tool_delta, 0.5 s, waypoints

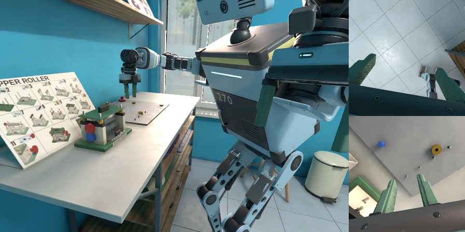R -232 229 1005, -1 100 1, 62 0 79, 38. L 190 103 265, -14 98 -15, -42 8 90, 110. Base. Camera 370, 1 32 95, 100 -4 0

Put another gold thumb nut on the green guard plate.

R524591535500500463500 L500500500500500500500 B500500500
